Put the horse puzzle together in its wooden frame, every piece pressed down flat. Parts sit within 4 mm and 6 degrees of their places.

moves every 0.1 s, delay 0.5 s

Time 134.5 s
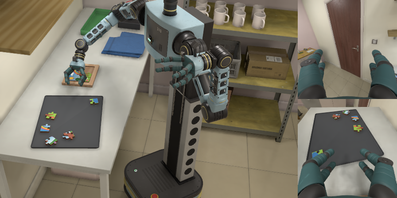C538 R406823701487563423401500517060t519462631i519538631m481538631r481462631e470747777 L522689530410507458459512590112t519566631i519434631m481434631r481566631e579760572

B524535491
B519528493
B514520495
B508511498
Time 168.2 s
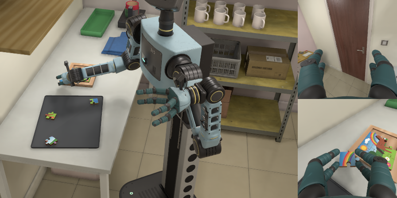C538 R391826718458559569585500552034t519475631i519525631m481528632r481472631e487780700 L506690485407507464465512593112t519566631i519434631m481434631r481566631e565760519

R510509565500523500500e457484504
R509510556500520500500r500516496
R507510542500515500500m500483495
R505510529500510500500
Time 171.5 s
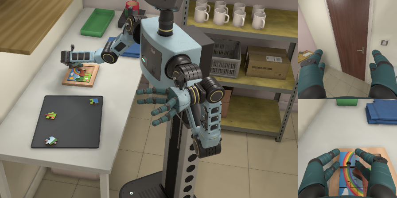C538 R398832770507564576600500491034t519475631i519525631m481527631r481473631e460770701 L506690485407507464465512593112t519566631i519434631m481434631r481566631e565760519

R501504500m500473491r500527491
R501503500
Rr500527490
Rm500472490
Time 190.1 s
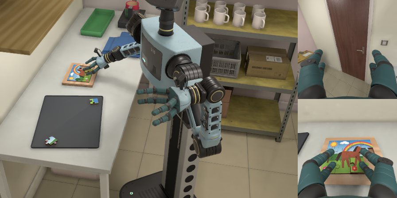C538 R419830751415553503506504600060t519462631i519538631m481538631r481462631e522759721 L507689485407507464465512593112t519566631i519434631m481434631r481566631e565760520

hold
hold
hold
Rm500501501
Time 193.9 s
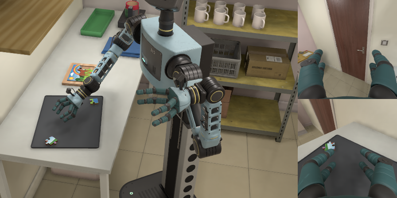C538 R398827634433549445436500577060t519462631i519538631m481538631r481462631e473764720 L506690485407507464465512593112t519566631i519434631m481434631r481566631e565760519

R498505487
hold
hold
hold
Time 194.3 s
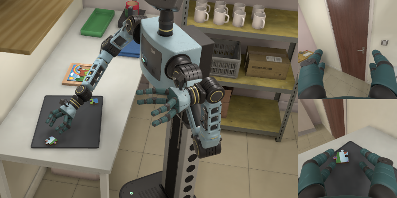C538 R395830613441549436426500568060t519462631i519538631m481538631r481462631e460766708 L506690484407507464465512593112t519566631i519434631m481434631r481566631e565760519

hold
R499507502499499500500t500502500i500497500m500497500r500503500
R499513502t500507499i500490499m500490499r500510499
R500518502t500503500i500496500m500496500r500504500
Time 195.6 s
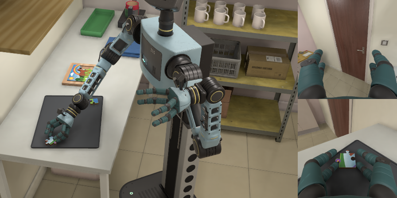C538 R394838607444548432423500564048t519467631i519531631m481532630r481469631e461772698 L507690485407507464465512593112t519566631i519434631m481434631r481566631e565760519

hold
hold
Rt500505500i500495500m500495500r500505500
hold
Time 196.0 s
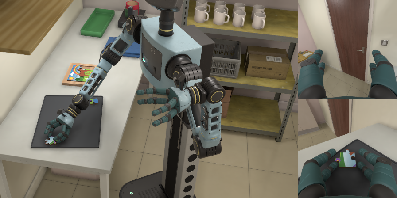C538 R394839607444548432423500564053t519466631i519534631m481534631r481467631e461772698 L507690485407507464465512593112t519566631i519434631m481434631r481566631e565760520

Ri500495500r500505500
Rt500504500i500495500m500495500r500505500
Rt500504501i500495500m500495500r500505500
Rr500505500
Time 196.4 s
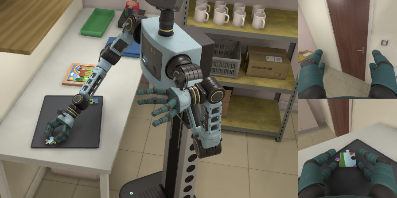C538 R394839607444548432423500564052t519466631i519534631m481534631r481465631e461772698 L507690484407507464465512593112t519566631i519434631m481434631r481566631e565760520

Rt500502500m500495500
Rm500495500
R501498501
R500494500m500494500
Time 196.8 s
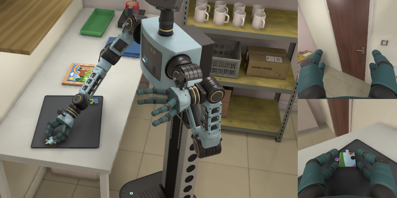C538 R394839607444548433423500564041t519472631i519528631m481533631r481470631e461772698 L507690485407507464465512593112t519566631i519434631m481434631r481566631e565760520

R500484500t500501500i500497499m500497499r500503499
R500472501t500505499i500491498m500492498r500509498
R501467501t500509498i500486496m500487497r500515496
R502470502t500499500i500502500m500495500r500501500
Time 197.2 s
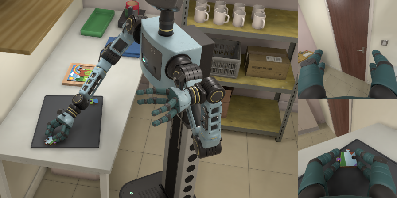C538 R394839607444548433423500564035t519474631i519526631m481532632r481473631e461772698 L507690485407507464465512593112t519566631i519434631m481434631r481566631e565760520

R501479501m500494500r500501500
R501488501i500509502m500493500
Rm500493499
Rm500493499r500504500
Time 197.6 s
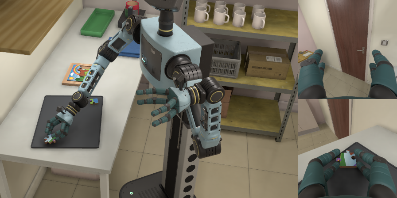C538 R394833607444549433423501564028t519477630i519521630m481530631r481474631e458768701 L506690484407507464465512593112t519566631i519434631m481434631r481566631e565760519

Rm500492498r500505499
Rm500492499r500506499
Rr500507499
hold
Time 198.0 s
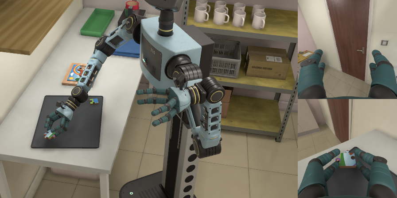C538 R394827607445549433423501564033t519475631i519524631m481529632r481472632e453762705 L506690485407507464465512593112t519566631i519434631m481434631r481566631e565760519

Rm500492498r500508498 B499498501
Rr500509498 B495493502
Rm500491498r500510498 B490485504
Rr500510498 B484476506
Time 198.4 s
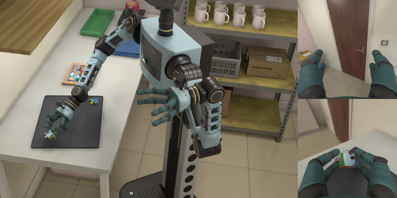C538 R394826607445549432423501564034t519475631i519525631m481527631r481471632e453762705 L506690485407507464465512593112t519566631i519434631m481434631r481566631e565760519

Rr500511498 B478468508
Rm500490497 B473461509
Rr500512497 B470455511
Rr500513497 B467449513
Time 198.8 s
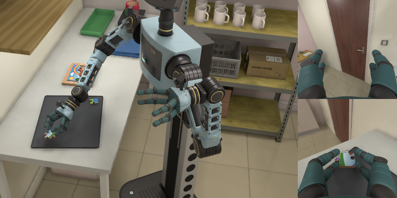C538 R394827608445549432423501564034t519475631i519525631m481527632r481471632e453762706 L507690485407507463464512593112t519566631i519434631m481434631r481566631e566760521

Rm500489497 B464445514
Rr500513497 B462443514
R500499502r500514497 B461441514
Rm500488498 B461440515
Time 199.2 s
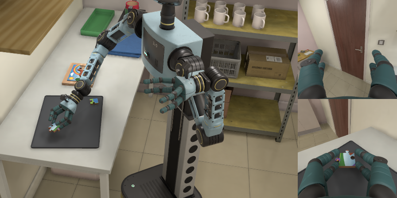C538 R397826622446549431421501562034t519475631i519525631m481527631r481471632e454762719 L513689503408507461462512592112t519566631i519434631m481434631r481566631e570760536

Rm500487497r500515496 B461441515
B462443514
Rm500486497 B464446513
Rm500485497r500515496 B468450513
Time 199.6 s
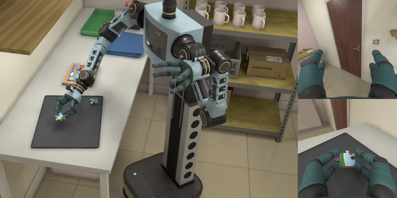C538 R401826644449549429419501558034t519475631i519525631m481527631r481472631e453762742 L521690529410507458459512590112t519566631i519434631m481434631r481566631e577760564

Rr500516496 B471456512
B475462510
Rm500484496 B479469507
Rm500483496r500517496 B484477505
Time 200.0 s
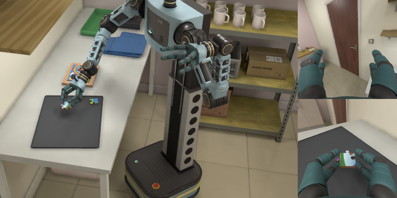C538 R404826668452549427416501555034t519475631i519525631m481528631r481473631e452762768 L529689558412507454455512588112t519566631i519434631m481434631r481566631e583760595

B490486504
Rm500482496 B496494502
hold
Rm500482495r500518495
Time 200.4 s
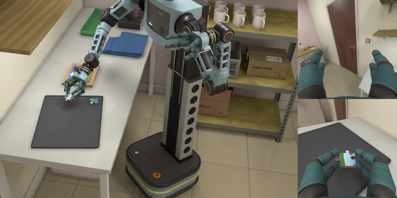C538 R405826685455548425415501552034t519475631i519525631m481528632r481473631e450762787 L534689580413507451452512587112t519566631i519434631m481434631r481566631e587760620

Rm500481495
hold
Rr500519495
Rm500480494
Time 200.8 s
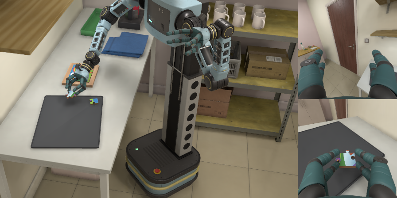C538 R406826690455548425414501551034t519475631i519525631m481528632r481473631e450762795 L536689586414507450451512586112t519566631i519434631m481434631r481566631e589760629

hold
Rm500479494r500520494
hold
Rr500521494
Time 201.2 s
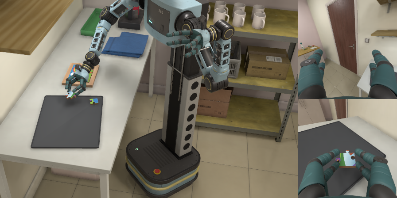C538 R406826689455549425414501552034t519475631i519525631m481528632r481473631e450762795 L536690585414507450451512586112t519566631i519434631m481434631r481566631e589760628

Rm500478493
hold
Rr500522494
hold
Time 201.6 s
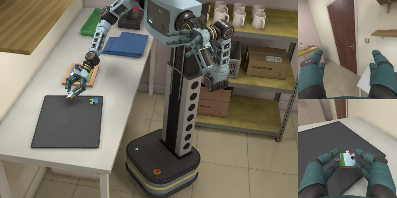C538 R406826689455549425414501552034t519475631i519525631m481527632r481473631e450762795 L535690585414507450451512586112t519566631i519434631m481434631r481566631e589760628

R501499505m500477492r500522493
R501499510500499501500r500523493
R502499521501497501500
R503500531500495501500m500477492e505490523
R504500546500493500500m500476492r500524492e513488534
R505500557500491500500
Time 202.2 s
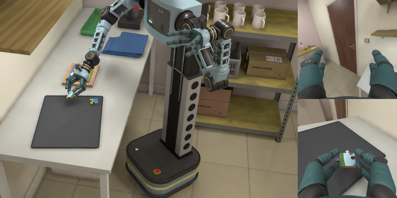C538 R406826689455549425414501552034t519475631i519525631m481527631r481473632e450762795 L536690585414507450451512586112t519566631i519434631m481434631r481566631e589760628

R505499565500490500500
R505500570500489500500r500525492
R505500572500489501500m500475491
R505500573500489501500r500525491
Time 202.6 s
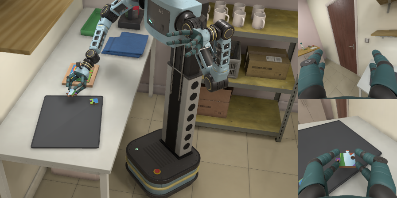C538 R406826696457549424413500549034t519475631i519525631m481527631r481473632e450760799 L536690585414507450451512586112t519566631i519434631m481434631r481566631e589760628

R505500572500489501500r500526491e531491525
R504500572500489501500
R504500571499490501500m500474491
R504501570499490500500r500527490e518495511
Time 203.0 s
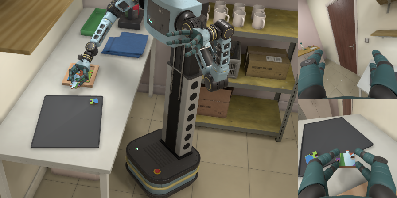C538 R407826716467549419408501538034t519475631i519525631m481527631r481473632e459758812 L536690585414507450451512586112t519566631i519434631m481434631r481566631e588760628

R505503570499490500500
R506506569500490500500
R506509563500490500500m500473490
R504510553500492500500r500528489
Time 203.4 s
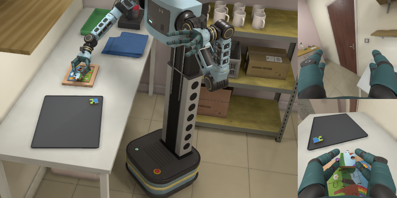C538 R408826739477549416404500527034t519475631i519525631m481527631r481473632e470756822 L536690585414507450451512586112t519566631i519434631m481434631r481566631e589760628

R503510539499494500500
R502509526m500472490
R501507514500498500500r500528489
Rr500529489
